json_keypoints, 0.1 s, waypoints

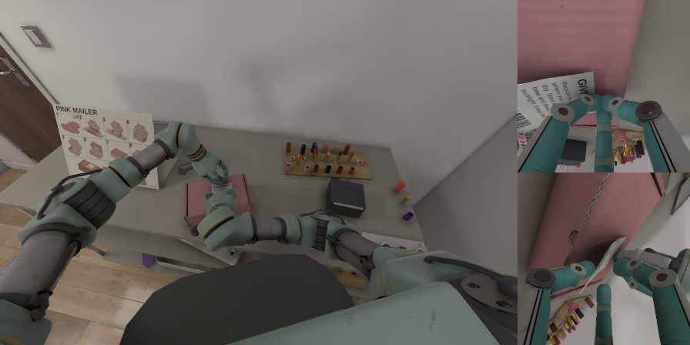R 480 16 123, 77 -1 -64, 64 0 77, 25, tips 0 -20 146, 18 11 147, -18 11 147. L 588 12 90, 0 -35 -94, 87 46 -17, 0, tips 0 5 145, 4 -5 147, -7 -3 147. Base. Head -13 49. Camera 100 -17 667, 64 -15 -75, -23 -97 0
{"right": {"points": [388.3, 17.1, 199.7, 465.7, 15.9, 105.2, 494.8, 15.7, 140.0], "thumb": [0.0, -20.2, 146.0], "index": [18.0, 10.6, 146.7], "middle": [-18.2, 10.7, 146.8]}, "left": {"points": [588.2, 53.9, 202.7, 597.1, 16.8, 88.5, 579.7, 7.6, 91.9], "thumb": [0.0, 4.9, 145.2], "index": [3.5, -4.8, 146.5], "middle": [-6.9, -3.3, 147.0]}, "base": [0.0, 0.0, 0.000], "head": [-0.230, 0.849]}

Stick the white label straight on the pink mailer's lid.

{"right": {"points": [389.7, 16.3, 199.4, 466.7, 15.0, 104.4, 496.6, 14.8, 140.1], "thumb": [0.0, -20.1, 145.9], "index": [17.6, 10.6, 146.7], "middle": [-17.9, 10.6, 146.7]}, "left": {"points": [587.3, 54.6, 196.1, 602.5, 21.7, 80.4, 572.5, 5.4, 86.3], "thumb": [0.0, -8.6, 137.4], "index": [-16.8, 9.8, 131.1], "middle": [14.9, 8.8, 131.7]}, "base": [0.1, 0.1, 0.001], "head": [-0.225, 0.849]}
